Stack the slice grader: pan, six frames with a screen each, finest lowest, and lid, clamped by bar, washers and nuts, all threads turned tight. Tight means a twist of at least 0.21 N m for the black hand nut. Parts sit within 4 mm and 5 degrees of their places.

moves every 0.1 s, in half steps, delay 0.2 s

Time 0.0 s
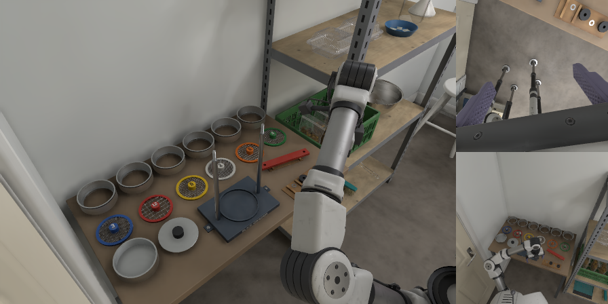C544 R561643383500600500527500596110e534628308

hold
R500498500
R500490500e500490500
R500478500e500478500
R500468500e500466500
R500460500e500460500
R500450500e502454501
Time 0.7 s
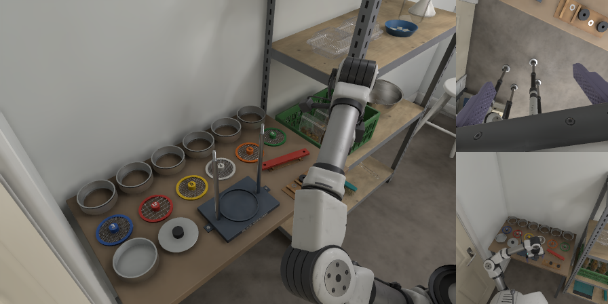C544 R561641383500600500527500596110e534626308

R500446500e503452504
R500452500e502454501
R500458500e500458500
R500460500e500460500
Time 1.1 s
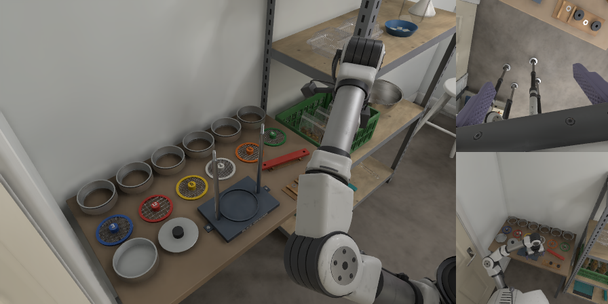C544 R561630383500600500527500596110e534616308

R500462500e500460500
R502460501e500460500
R500460500e500460500
R500458500e500460500
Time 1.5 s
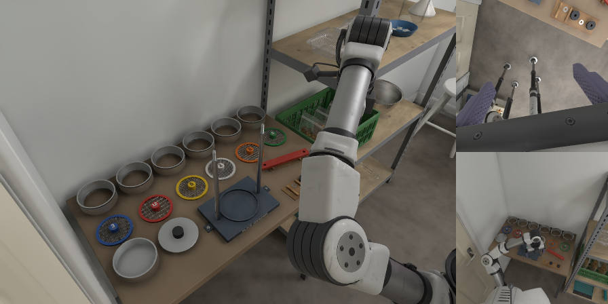C544 R561621383500600500527500596110e535607308

R500460500e500460500
R500460500e500460500
R500462500e498460499
R500458500e500458500
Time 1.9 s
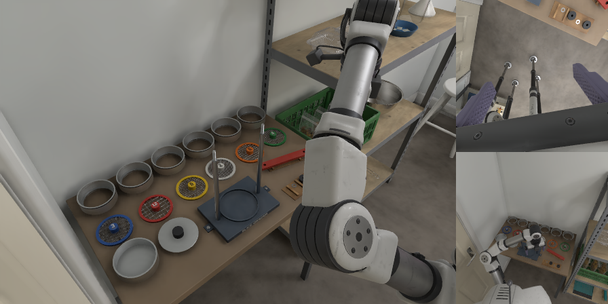C544 R561613383500600500527500596110e535599308

R500458500e500458500
R500458500e500458500
R500460500e500458500
R500460500e500460500
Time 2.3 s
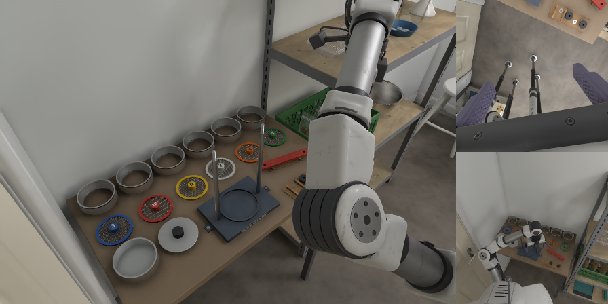C544 R561603383500600500527500596110e535590308

R500460500e500460500
R500462500e498460499
R500470500e496462498
R500480500e496472498
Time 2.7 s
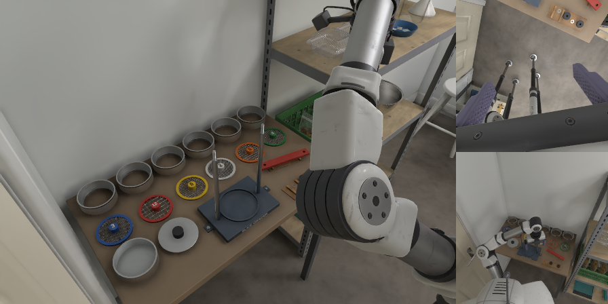C544 R561594383500600500527500596110e535581308

R500490500
hold
hold
hold
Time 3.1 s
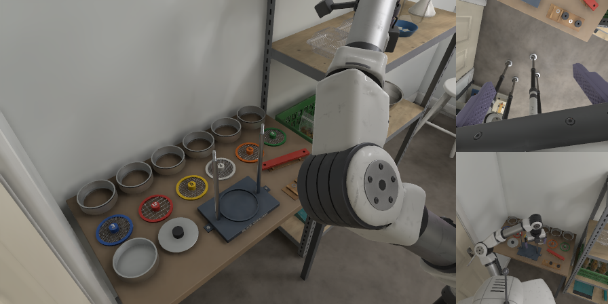C544 R561590383500600500527500596110e534575308

hold
B502503496
B505508486
B510514474
B514521462
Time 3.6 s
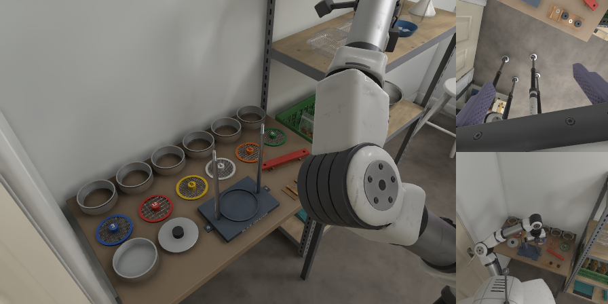C544 R561590383500600500527500596110e534575308

B518527452
B522531444
B525534438
B527537432
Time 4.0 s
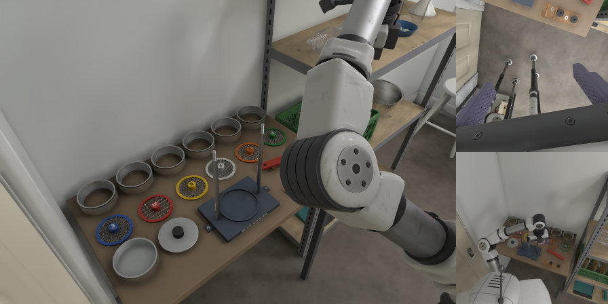C544 R563590387500600500535500594110e529575315

B528539429
B528539428
B528538430
B527537433
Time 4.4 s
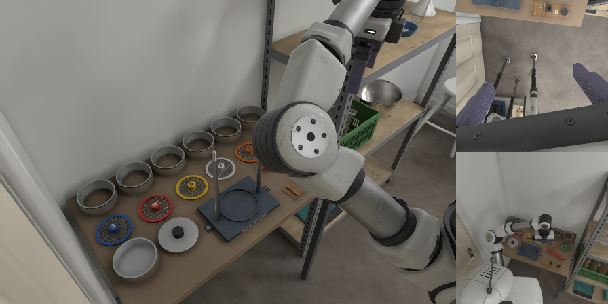C544 R568590394500600500555500584110e520575331

B524534438
B521530444
B518525453
B514520464
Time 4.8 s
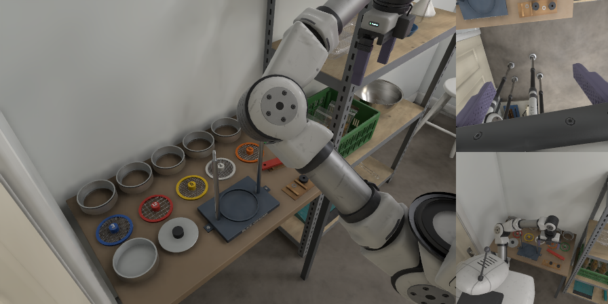C544 R575590400500600500570500571110e515575347

B509514475
B505508486
hold
hold
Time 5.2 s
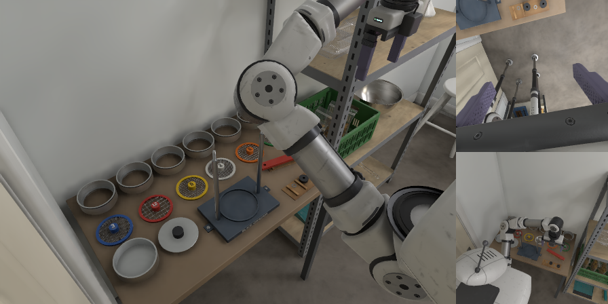C544 R579590403500600500578500562110e514575357

hold
hold
hold
R513496500500500491500
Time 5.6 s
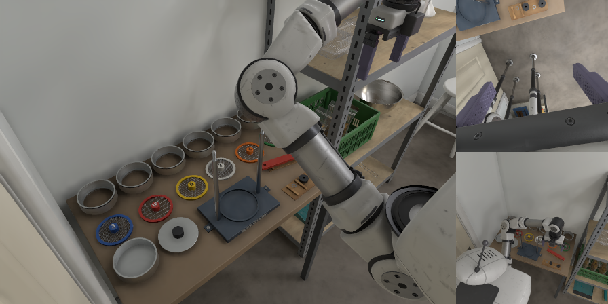C544 R580590403500600500579500562110e514575358

R531488501502500480500
R556474498501500464500
R577458492501500448500
R590440481498502437500
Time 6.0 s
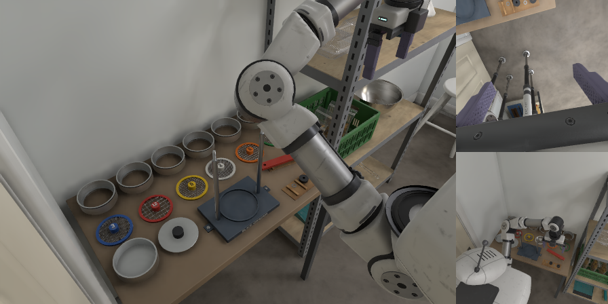C544 R584588403510600500578492562110e514576359

R590422469491504433500
R579408459483506434500
R566400449478508436500
R550394441475510441500e501526523
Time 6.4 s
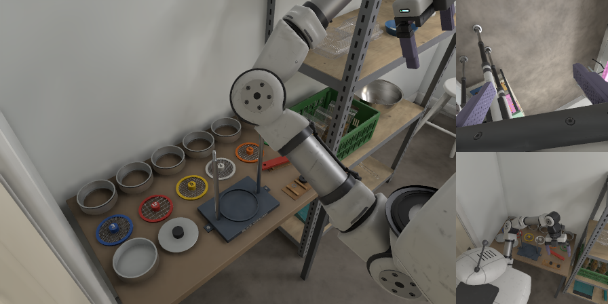C544 R603574398552585496568461562110e513582364

R534392437471514448500e505520521
R518392433468518453500
R503392431466522454500
R485394431466526459500
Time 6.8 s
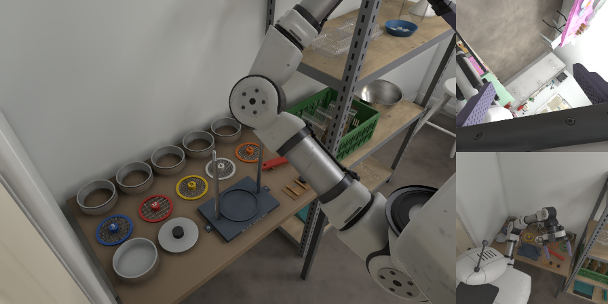C544 R612551385580555476555448566110e513587369

R470396429464530462500
R457400429463534467500
R447406430466536470500
R439412428469540474500e520518527
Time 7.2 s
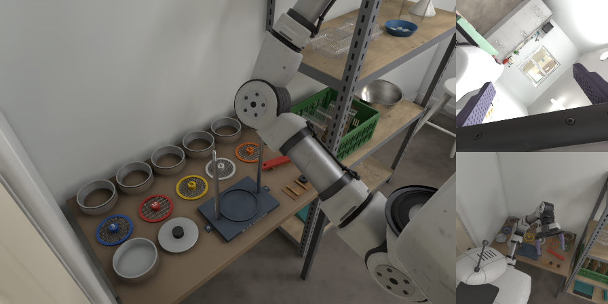C544 R608529370584522450553450568110e516593375

R432420424470544479500
R423428424473546483500
R415436429476550485500
R406444433479552489500
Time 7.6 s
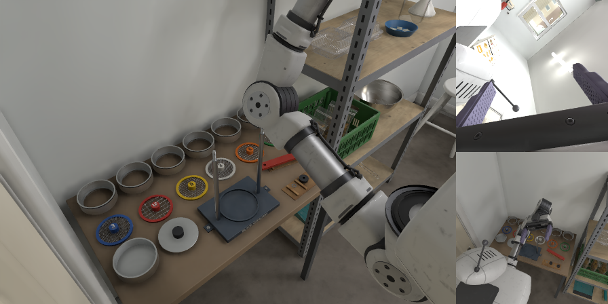C544 R595511355567495426565456562110e520597381

R399450439481554492500e532510524
R391460441485556494500e533508523
R387470444488558496500e537506524
R386480445493560501500e541504525
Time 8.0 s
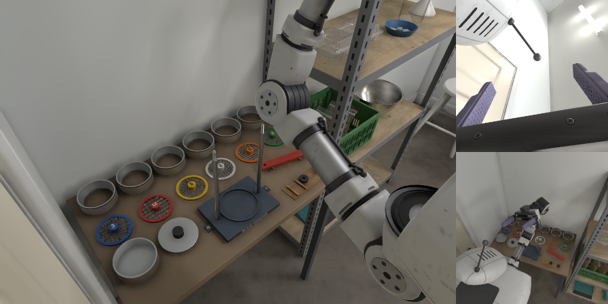C544 R574499341534478409581458541110e527599387

R386490443500562504500e545498522
R386502443506562506500e546494520
R387512444511562508500e547490519
R389522445518562512500e549486515
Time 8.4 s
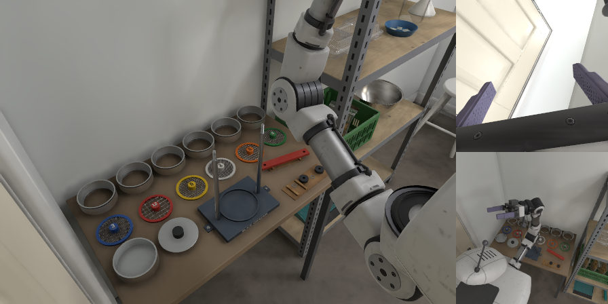C544 R550495329493475403592461504110e535599391

R392532444524562515500e549480511
R398544445532558517500
R404554446538554518500
R409564449542550518500
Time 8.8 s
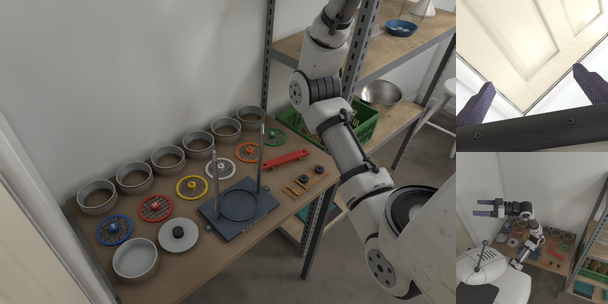C544 R527501318453486413587473458110e544597394

R413574455548546517500e536472497
R415582468552542517500e528474495
R415586481554538513500e527478496
R418592496555534512500e526484498
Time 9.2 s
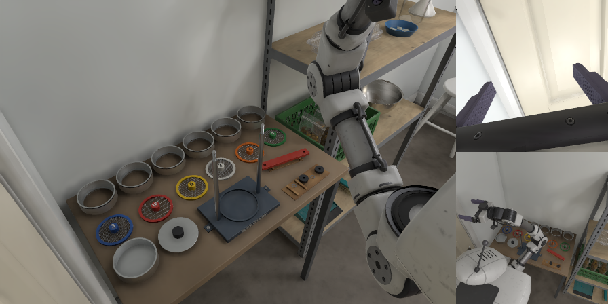C544 R507515308426503432568503426110e553591395

R425594509556530510500e523488499
R430596521558526506500e521492500
R435596531558522502500e518496501
R440598540558518497500
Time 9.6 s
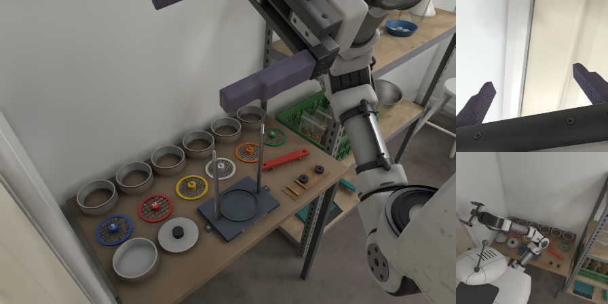C544 R490534308412519457547540421110e558588394

R446598546558512493500
R450598550559508488500
R456598556558506486500
R463596560556502480500
